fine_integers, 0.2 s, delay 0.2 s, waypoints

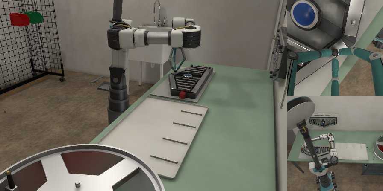R 379 100 73, -1 0 -100, -95 30 1, 17, tips 0 -14 199, 13 7 200, -13 7 200. Base. Camera 349 -1563 611, -10 91 -41, 99 11 0
37945,10027,7305,18551,-25310,-81,1667,0,-1420,19935,1317,736,19954,-1294,741,19969,0,0,0

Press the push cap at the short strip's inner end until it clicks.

37962,10056,7552,18576,-25371,34,868,0,-984,19932,875,542,19949,-806,496,19965,0,-45,1
